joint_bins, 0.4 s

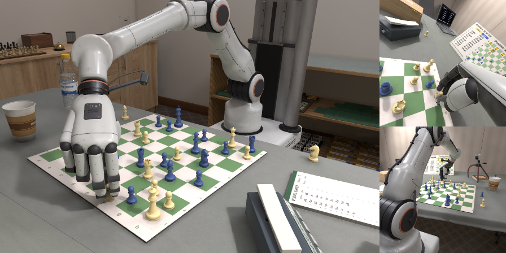R joints 3 36 70 18 65 -87, 773 83 42, 0 0 -100, 64 77 0, 12, tips 21 50 177, 33 83 178, 9 83 178, -14 57 94, -30 55 85. Torso joints 268. Base. Camera 1100 576 415, -71 -59 -38, -64 77 2

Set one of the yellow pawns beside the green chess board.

128 128 128 128 128 128 0 128 132 128 128 124 128 128 123 128 128 128 128 128 128 128 128 128 128 128
